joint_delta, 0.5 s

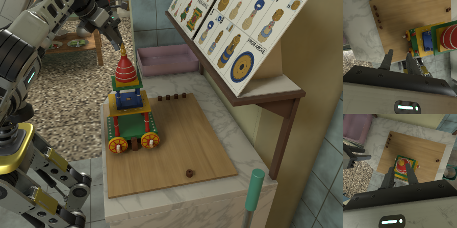R joints 142 26 -94 96 -63 75 39, 406 1 446, 46 33 -82, 59 -81 0, 31. L joints 135 54 -100 112 -68 89 38, 406 197 345, 32 -11 -94, -35 -94 0, 36. Torso joints 390. Base. Camera 490 -916 775, 9 81 -58, 99 -12 -1

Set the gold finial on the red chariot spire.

R558512529489557556503500 L500499500499501501500500
